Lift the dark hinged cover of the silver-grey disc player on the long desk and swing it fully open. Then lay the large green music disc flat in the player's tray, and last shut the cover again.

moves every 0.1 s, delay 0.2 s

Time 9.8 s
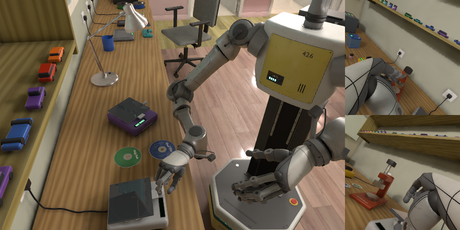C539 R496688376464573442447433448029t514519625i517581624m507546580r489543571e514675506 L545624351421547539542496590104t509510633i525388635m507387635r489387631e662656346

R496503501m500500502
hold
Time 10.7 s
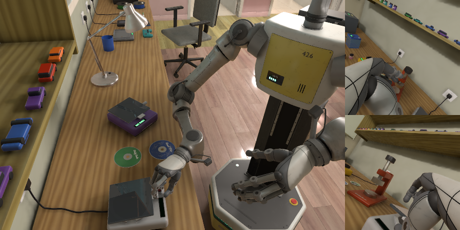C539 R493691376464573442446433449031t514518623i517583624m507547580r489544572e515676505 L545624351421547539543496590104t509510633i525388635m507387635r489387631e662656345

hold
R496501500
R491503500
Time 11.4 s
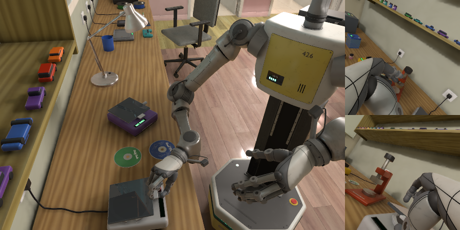C539 R489692376464573442446433449031t514518623i517583624m507547580r489544572e514676505 L545624351421547539543496590104t509510633i525388635m507387635r489387631e662656345

R489475500e486486497
R491464500e484483496
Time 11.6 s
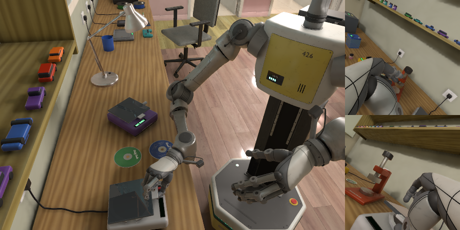C539 R485692375464573442446433449031t514518623i517583624m507547580r489544572e513675505 L545624351421547539542496590104t509510633i525388635m507387635r489387631e662656345

R489461499499500501500e482481496
R485460499e482479495
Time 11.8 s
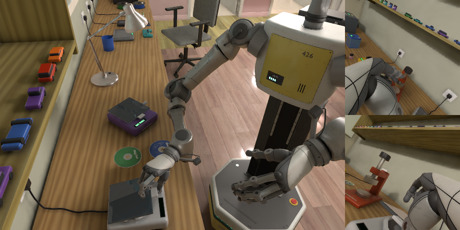C539 R482687375464573442446433449031t514518623i517583624m507547580r489544572e510672505 L545624351421547539543496590104t509510633i525388635m507387635r489387631e662656346

R480463498e483479495
R477465498499500500500e484478495
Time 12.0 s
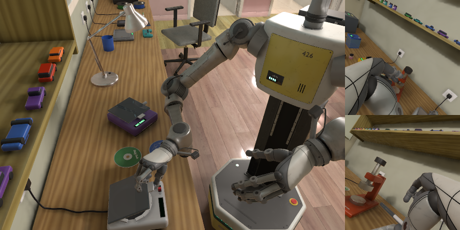C539 R480679375463572442446432450031t514518623i517583624m507547580r489544572e506668505 L545624351421547539543496590104t509510633i525388635m507387635r489387631e662656346

R474468498499500501500t500501501e485479495
R470471498499500501500e486479495
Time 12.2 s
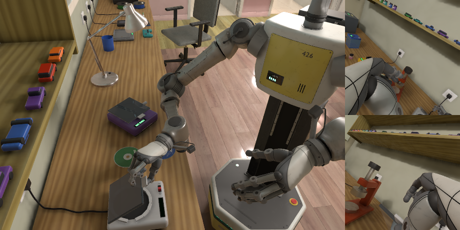C539 R475671374463572441447432450031t514517623i517583624m507547580r489544572e503663504 L545624351421547539543496590104t509510633i525388635m507387635r489387631e662656345

R467476497499500501500e488481494
R465480496499500501500e490483493
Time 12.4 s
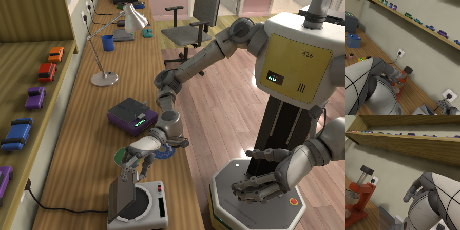C539 R470664373463572441447431450031t514518623i517583624m507547580r489544572e499658503 L545624351421547539542496590104t509510633i525388635m507387635r489387631e662656346

R464485496t500501499e492485492
R463488497499500501500e494488491
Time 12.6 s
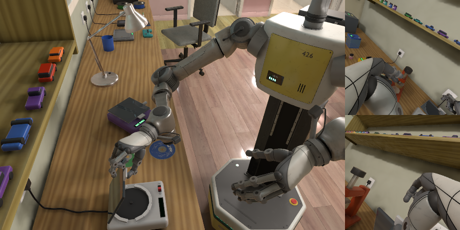C539 R462659372463571440447431451031t514518624i517583624m507547580r489544572e496654502 L545624351421547539542496590104t509510633i525388635m507387635r489387631e662656346

R468492498e497492491
R475496498e499496491
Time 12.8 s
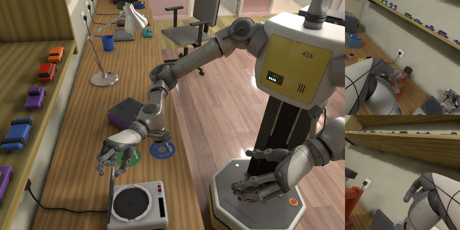C539 R454656371462571440448430451031t514518624i517583624m507547580r489544572e494650501 L545624351421547539542496590104t509510633i525388635m507387635r489387631e662656345

R482498498e500498491
R488499499499500501500e501500493
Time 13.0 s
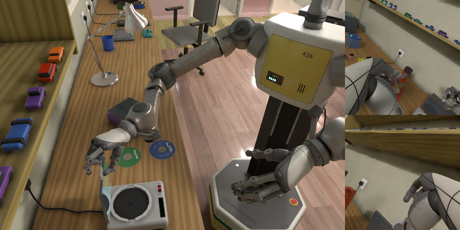C539 R446654371462570440448430451030t514519623i517583624m507547580r489544572e493648500 L545624351421548539542496590104t509510633i525388635m507387635r489387631e662656345

R495499500t500499500
R498499501
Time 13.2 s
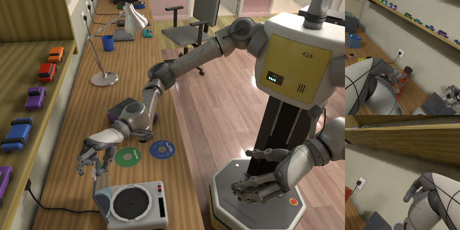C539 R442654370462570440448430451030t514519623i517583624m507547580r489544572e493647498 L545624351421548539542496590104t509510633i525388635m507387635r489387631e661656345

hold
hold
